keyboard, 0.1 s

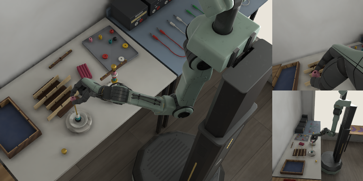R -249 1470 849, -70 68 -21, -29 0 96, 11, tips 21 34 148, 21 75 150, 9 53 79, -13 50 71. Base. Camera 1726, 2 85 52, 100 -2 0

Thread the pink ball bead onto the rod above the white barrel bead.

> f2 x11
